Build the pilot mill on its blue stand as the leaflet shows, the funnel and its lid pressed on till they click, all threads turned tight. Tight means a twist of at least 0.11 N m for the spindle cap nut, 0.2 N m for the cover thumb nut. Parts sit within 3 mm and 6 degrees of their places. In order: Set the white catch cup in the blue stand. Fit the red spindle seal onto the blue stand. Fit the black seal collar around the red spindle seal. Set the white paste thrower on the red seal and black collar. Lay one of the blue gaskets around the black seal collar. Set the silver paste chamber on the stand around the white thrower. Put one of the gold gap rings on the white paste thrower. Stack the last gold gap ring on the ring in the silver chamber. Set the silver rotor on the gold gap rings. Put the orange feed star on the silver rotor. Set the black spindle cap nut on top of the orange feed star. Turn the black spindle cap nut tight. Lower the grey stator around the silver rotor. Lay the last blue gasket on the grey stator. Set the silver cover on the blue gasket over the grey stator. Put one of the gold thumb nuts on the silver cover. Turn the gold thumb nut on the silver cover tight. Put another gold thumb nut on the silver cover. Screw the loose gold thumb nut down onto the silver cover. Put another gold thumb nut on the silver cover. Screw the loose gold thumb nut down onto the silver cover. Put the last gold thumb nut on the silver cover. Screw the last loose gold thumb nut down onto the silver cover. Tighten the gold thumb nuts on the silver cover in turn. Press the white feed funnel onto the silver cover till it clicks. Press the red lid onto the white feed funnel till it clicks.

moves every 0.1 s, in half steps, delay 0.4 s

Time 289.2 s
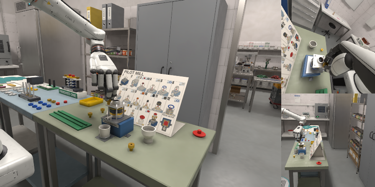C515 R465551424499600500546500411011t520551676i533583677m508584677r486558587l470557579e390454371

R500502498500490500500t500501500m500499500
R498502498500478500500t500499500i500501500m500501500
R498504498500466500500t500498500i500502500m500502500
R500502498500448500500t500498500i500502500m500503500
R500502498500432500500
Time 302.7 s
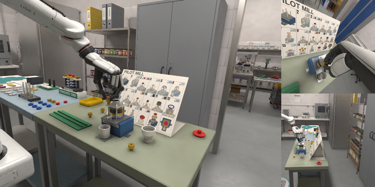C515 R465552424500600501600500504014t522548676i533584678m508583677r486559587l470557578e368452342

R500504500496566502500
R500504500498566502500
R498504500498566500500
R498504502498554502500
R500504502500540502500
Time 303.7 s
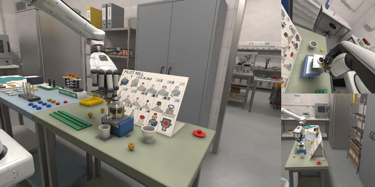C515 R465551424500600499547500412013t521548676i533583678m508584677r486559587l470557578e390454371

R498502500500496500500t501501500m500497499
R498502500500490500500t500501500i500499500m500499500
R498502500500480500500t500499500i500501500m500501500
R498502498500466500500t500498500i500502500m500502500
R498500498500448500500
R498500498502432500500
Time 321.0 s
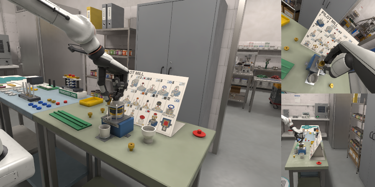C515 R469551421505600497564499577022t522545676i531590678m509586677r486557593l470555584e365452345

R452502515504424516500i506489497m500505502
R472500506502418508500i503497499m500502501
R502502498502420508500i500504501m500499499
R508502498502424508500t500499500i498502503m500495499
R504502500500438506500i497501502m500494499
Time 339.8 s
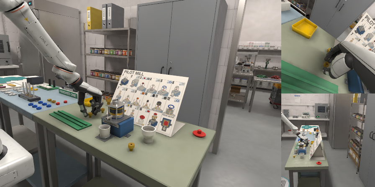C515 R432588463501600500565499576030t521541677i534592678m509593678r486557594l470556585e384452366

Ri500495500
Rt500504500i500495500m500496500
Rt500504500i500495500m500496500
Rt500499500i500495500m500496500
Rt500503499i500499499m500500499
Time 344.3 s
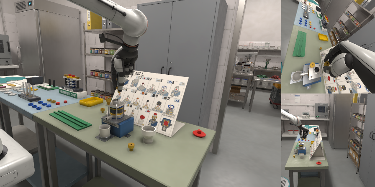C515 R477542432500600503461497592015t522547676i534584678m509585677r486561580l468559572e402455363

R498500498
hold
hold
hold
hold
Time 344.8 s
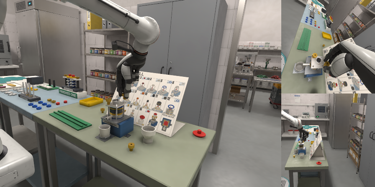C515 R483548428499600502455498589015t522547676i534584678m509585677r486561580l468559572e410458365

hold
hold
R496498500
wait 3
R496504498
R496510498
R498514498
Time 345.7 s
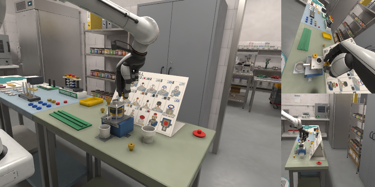C515 R482548428499600501455498589015t522547676i534584678m509585677r486561580l468559572e410458365

R498514498
R498514498
R498512500
R498508500
hold
hold
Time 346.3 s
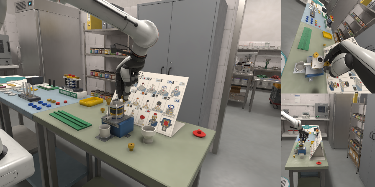C515 R482551427499600502455498589015t522547676i534584678m509585677r486561580l468559572e410458365

R498500500500514500500
R498500500500530500500
R496500498500544498500
R496500498500552498500
R498500500500556498500
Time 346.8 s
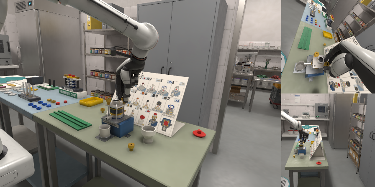C515 R482553427499600502455498589016t522546676i534583678m509584677r486561580l468559572e410458365

R498500500500556498500
R496500498500554498500
R496500500500556498500t503512497
R498500500500556498500
R498500498500554498500
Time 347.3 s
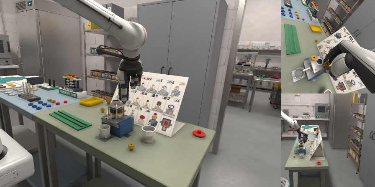C515 R482553427499600501496499600015t521547676i534583678m509584677r486561580l468559572e399454360

R496500498500546498500
R496500500500536498500
R498500500500520498500
hold
hold
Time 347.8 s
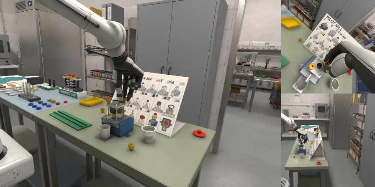C515 R482553427499600501546500589015t521547676i534583678m509584677r486561580l468559572e384451356

Rt503509498i499496499m500496498
Rt501503499i500499499m500498499
Rt500499500i500501500m500501500
R498498500t500499500i500501500m500501500
Rt500498500i500502500m500502500
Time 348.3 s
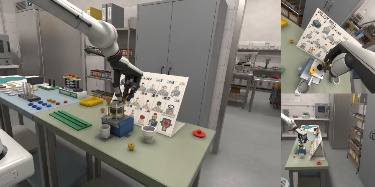C515 R482553427500600501561499579016t520547676i534583678m509585677r486561580l468559572e380451354

Rt501498500i500502500m500502500
Rt501498500i500502500m500502500
Rt501498500m500501500
Rt502496500i500502500m500502500
R500492498498498500500t502493500i500506500m500504500r500497504l501498505
R500484498498496500500t503492501r500496506l501498504
R500484500500494500500t502496501i499504500r500498509l501497508
R500490504500492500500t500501500m500501500r500499505l500499505
R502488520l500500504
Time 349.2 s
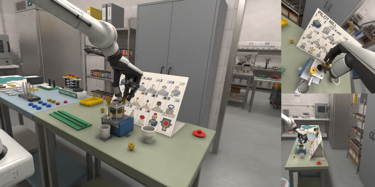C515 R482553427500600501561499579023t519544676i534587678m509589678r486561580l468559572e380451354

R503486540t499502500r500500503l501500502
R501494550r500500503l501500502
R501506550r500500503l501500502
R511518534r500500503l500500502
R522524510l500499502
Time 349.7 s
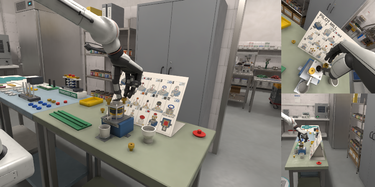C515 R482550429500600500557500582033t522539676i533593678m509593678r486557589l469556581e381451354

R526516486
R526502472
R519500464
R511502460t493493501
R495502460500498500500t491488502
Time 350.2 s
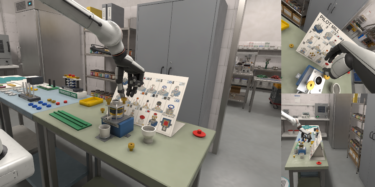C515 R485552439500600499557501582032t522539677i533593678m509593678r486557593l469556584e388452359

R481500464t492481503
R470494472t496477505
R468486484t502477505
R474482510t505487502
R482486532t504502500
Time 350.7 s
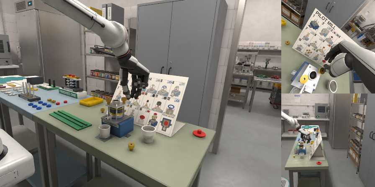C515 R489552432500600500557499582017t521555673i533593678m509593678r486557594l469555585e388452358

R489498544t503509499
R497508546t502510499
R510518530
R520524508t500506499
R524514486t500502499
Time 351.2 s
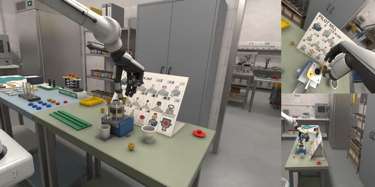C515 R483549432500600500557500583042t519530678i533593678m509593678r486557594l469555585e383451355

R524502472t499500500
R519500464
R511500462t492492501
R497502462t489486503
R485500466t489479504
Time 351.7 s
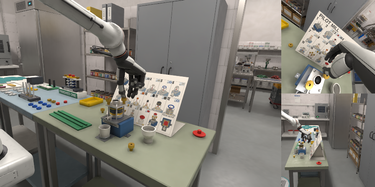C515 R486553438499600500556501583028t525543676i533593678m509593678r486557594l469555585e389452359

R474492470t493474505
R470484480t499471506
R472482506t505480504
R480484530t505500500
R489496544t505510499
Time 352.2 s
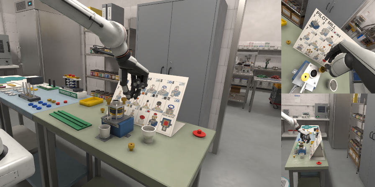C515 R488552431501600500557499582015t517556672i533593678m509593678r486557594l469555585e387452357

R497508546t504511498
R510518530t502507499
R520522508t500505499
R524516486t500502500
R524504472
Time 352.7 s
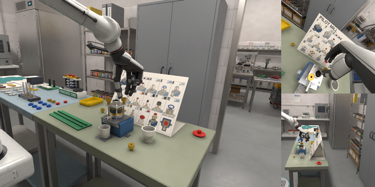C515 R482549434500600500556500583039t519533677i533593678m509593678r486557594l469555585e384451356

R521500464t495497501
R513500462t491493501
R497502462t488487502
R485502466t489480504
R482504476t493475505
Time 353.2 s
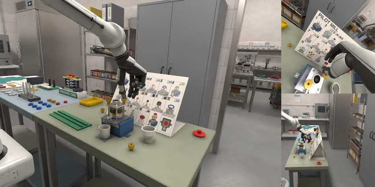C515 R487553437499600500557500582026t529546675i533593678m509593678r486557594l469555585e389452359

Rt500472506
Rt505482503
Rt505496501
Rt505508499
Rt503511499
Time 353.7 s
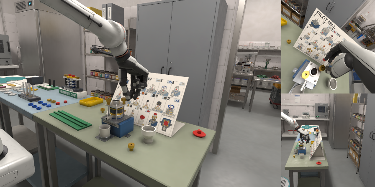C515 R488553430500600500557500582028t513544675i533593678m509593678r486557594l469555585e387452357

R498496498t502511498
R492486494t502511498
R484476494t503511498
R480476510t504510499
R482484532t504508499
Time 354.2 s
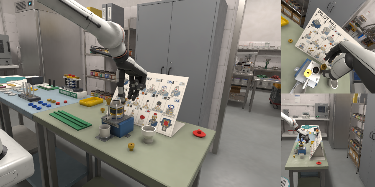C515 R487553429500600500556500583040t519531678i533593678m509593678r486557594l469555585e386452357

R489498546
R497508550t501502499
R509518534t501507499
R520524510t499501500
R524516486t499498500
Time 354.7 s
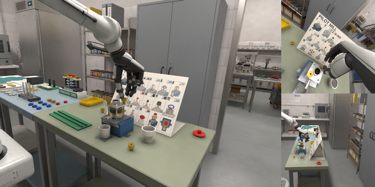C515 R483549432500600500556500583031t521541677i533593678m509593678r486557594l469555585e383451355

R524504472t499497500
R519500466
R511500464t492491502
R497500464t490486503
R483500466t490480504
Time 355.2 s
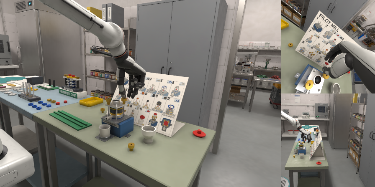C515 R486553438499600500556501583027t525544676i533593678m509593678r486557594l469555585e389452359

R474492470t493474505
R470482480t500471506
R472482506t505481504
R482486532t505501500
R489498546t504510499
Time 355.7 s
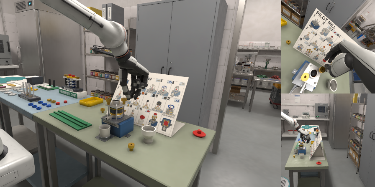C515 R488552431501600500557499582016t517556672i533593678m509593678r486557594l469555585e387452357

R497508548t503512498
R510518530
R520522506t500505499
R524516486
R524504472
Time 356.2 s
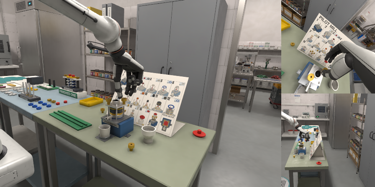C515 R483549434500600500556500583039t520533677i533593678m509593678r486557594l469555585e384451356

R519500464t495497501
R511500462t492492502
R497500464t490486503
R483500466t490480504
R474492470t494475505
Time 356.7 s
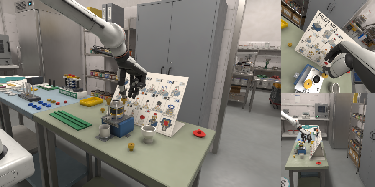C515 R487553437499600500557500582025t527547675i533593678m509593678r486557594l469555585e389452359

R470482478t501473505
R472480506t506482503
R482486532t505501500
R489498546t504509499
R497508546t503511498
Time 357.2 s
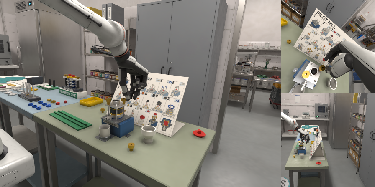C515 R487552429500600500557500582028t513544675i533593678m509593678r486557594l469555585e385451356

R510518530
R520522508t500504499
R524516486
R524504472
R519500464t495498501
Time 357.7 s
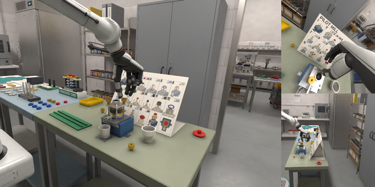C515 R483550437500600500556500583036t521536677i533593678m509593678r486557594l469555585e385451357

R511500462t491493502
R497500462t489487503
R485500466t489481504
R476492470t491474505
R470480478t497470506
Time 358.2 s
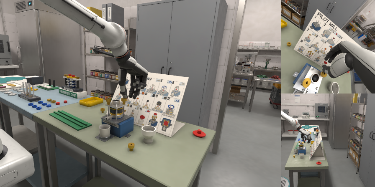C515 R488553436499600500557500582021t529550674i533593678m509593678r486557594l469555585e389452359

R470482504t503476504
R480486530t505499500
R489498546t506509499
R497508548t504511499
R510518530t502507499
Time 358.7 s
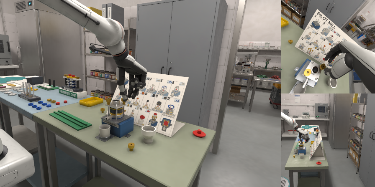C515 R485551428500600501557499582037t515534677i533593678m509593678r486557594l469555585e384451356

R520522506t501506499
R524514486t500502499
R526504472t498501500
R521500464
R511500462t491494501
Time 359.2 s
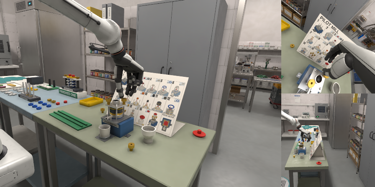C515 R483551438500600499556501583034t521538677i533593678m509593678r486557594l469555585e387452358

R497500462t488488502
R485500464t487482504
R478492468t488475505
R476480470t488466507
R472474478t488458508
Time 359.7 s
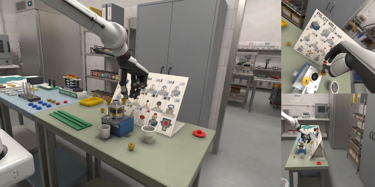C515 R488553434500600500557500582018t529554673i533593678m509593678r486557594l469555585e389452359

R472490490t492462506
R486496504t502495501
Rt507512499
Rt507516498
Rt504511499
